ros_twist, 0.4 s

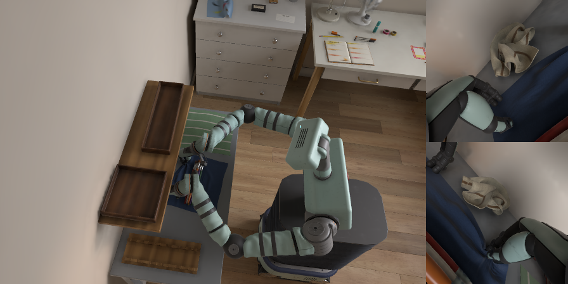R 698 -106 813, 5 0 -100, 100 -2 5, 0, tips 12 35 105, 19 41 105, 3 38 105. L 720 75 814, -3 0 -100, -100 2 3, 32, tips 13 -17 105, 18 -62 106, 3 -62 105. Base. Camera 523 628 2111, 3 -55 -83, -99 -12 4

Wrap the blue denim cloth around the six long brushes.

right_twist: {linear: {x: -0.001, y: 0.000, z: 0.001}, angular: {x: 0.00, y: 0.00, z: 0.00}}
right_gripper: {position: 0.000}
right_thumb: {thumb_x: 0.000, thumb_y: 0.000, thumb_z: 0.000}
right_index: {index_x: 0.000, index_y: 0.000, index_z: 0.000}
right_middle: {middle_x: 0.000, middle_y: 0.000, middle_z: 0.000}
left_twist: {linear: {x: -0.003, y: -0.002, z: -0.006}, angular: {x: 0.00, y: 0.00, z: 0.00}}
left_gripper: {position: 0.023}
left_thumb: {thumb_x: 0.000, thumb_y: -0.015, thumb_z: 0.000}
left_index: {index_x: 0.001, index_y: 0.012, index_z: -0.001}
left_middle: {middle_x: 0.000, middle_y: 0.012, middle_z: 0.000}
cmd_vel: {linear: {x: 0.000, y: 0.000}, angular: {z: 0.000}}
